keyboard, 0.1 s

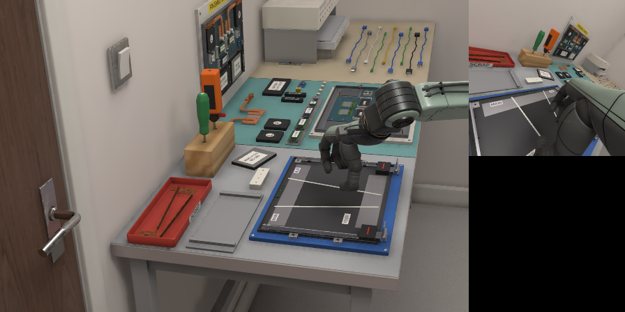R 181 677 1334, -15 99 6, -33 -11 94, 33, tips 21 20 133, 21 92 134, 8 52 89, -13 48 79. Base. Camera 753, -2 42 91, 100 5 0

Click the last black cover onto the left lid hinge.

> a6 r5 w11 i1 q4
